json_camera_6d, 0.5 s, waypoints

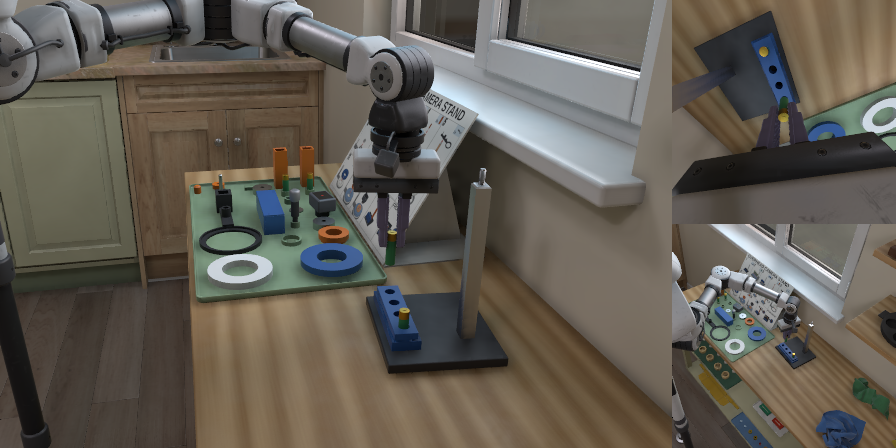R 77 18 869, -2 92 39, -100 -1 -1, 13. Base. Camera 492, 1 -92 -39
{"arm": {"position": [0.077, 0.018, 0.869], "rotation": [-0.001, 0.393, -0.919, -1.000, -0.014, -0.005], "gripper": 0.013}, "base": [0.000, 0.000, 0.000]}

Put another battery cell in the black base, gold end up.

{"arm": {"position": [0.087, 0.074, 0.847], "rotation": [0.109, 0.387, -0.916, -0.994, 0.034, -0.104], "gripper": 0.000}, "base": [0.000, 0.000, 0.000]}
